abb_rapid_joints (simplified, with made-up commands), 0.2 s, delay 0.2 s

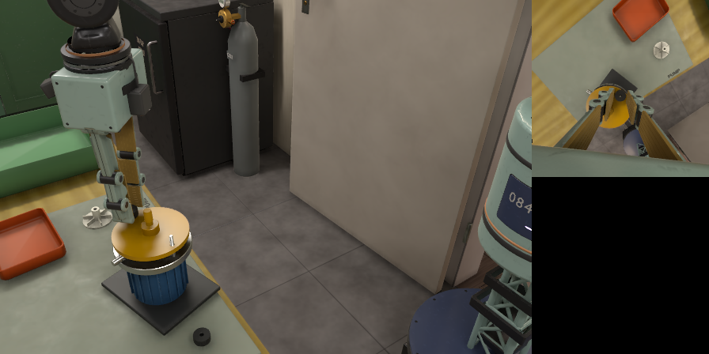R joints 17 47 82 0 51 -155, 888 -269 182, 0 0 -100, -68 -74 0, 32. Torso joints 162. Camera 1039 391 671, -44 -70 -57, -84 54 0
MoveAbsJ [17.4,46.9,82.1,-0.1,50.9,-154.8], v10, fine, tool0;
g_MoveTo 32.4;
Set_torso [162.1];

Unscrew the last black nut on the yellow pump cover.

MoveAbsJ [17.4,46.9,82.0,-0.2,51.1,-115.9], v10, fine, tool0;
